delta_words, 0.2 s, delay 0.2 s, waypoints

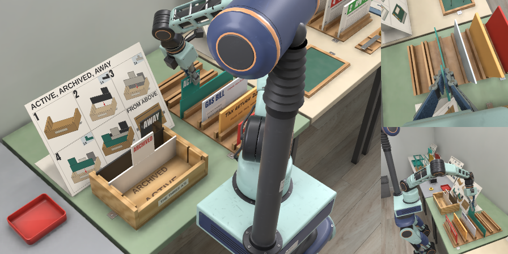R 7 1100 1409, 30 91 30, 72 0 -70, 4. Base. Camera 1237, 0 68 73, 100 0 0

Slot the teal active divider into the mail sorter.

R up 30 tipaway 0 close 4 B500500500
